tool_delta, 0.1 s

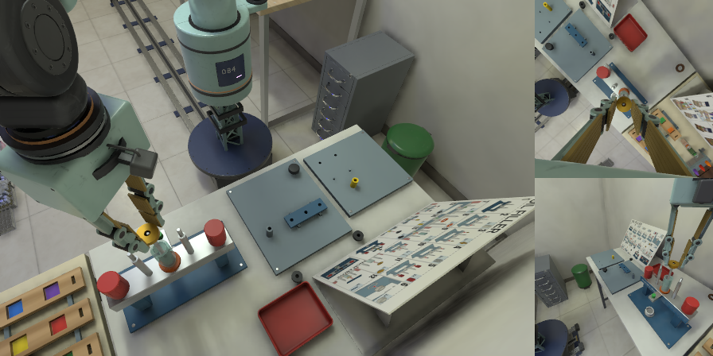R -203 470 213, 0 100 0, -34 0 -94, 37. Base. Camera 764, 0 83 56, 100 0 0

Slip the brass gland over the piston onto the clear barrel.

R500500505500500500494
